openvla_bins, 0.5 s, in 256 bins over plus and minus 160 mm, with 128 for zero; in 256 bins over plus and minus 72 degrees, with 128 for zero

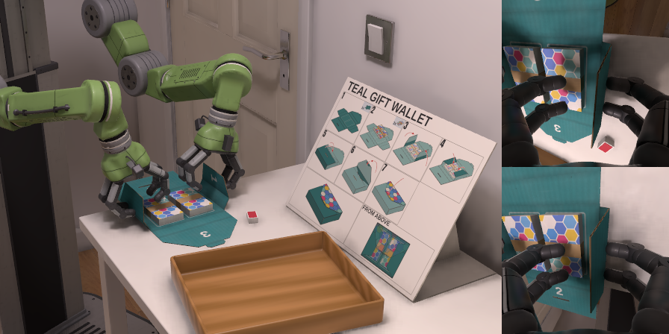R -223 80 1595, 25 81 53, -81 47 -34, 45, tips 18 -30 131, 18 31 130, -18 31 130, -18 -30 131. L -98 48 1664, -24 94 25, 82 6 57, 44, tips 18 30 131, 18 -30 131, -18 -30 130, -18 30 131. Base. Camera 747, -1 -91 -41

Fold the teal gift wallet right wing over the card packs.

129 133 102 131 124 134 88 128 128 128 128 128 128 128 127 129 128 128 128 127 112 149 126 129 120 87 128 127 128 128 128 128 128 128 128 128 127 129 128 128 128
